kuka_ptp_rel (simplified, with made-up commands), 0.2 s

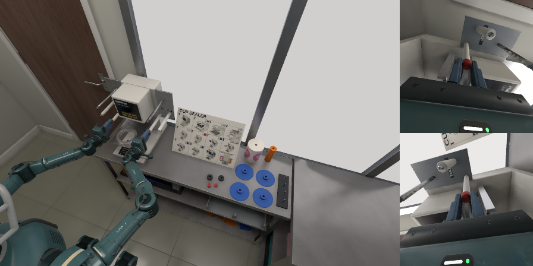R joints 80 18 -98 70 -15 -55 16, 739 -85 190, 100 0 0, 0 0 -100, 20. L joints 63 28 -70 76 -24 -44 -1, 738 164 190, 100 1 0, 0 0 100, 20. Torso joints 342. Base. Camera 122 -585 1077, 62 19 -76, 32 -95 3

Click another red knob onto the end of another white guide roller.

R: GRIP(0.0)
L: GRIP(0.0)
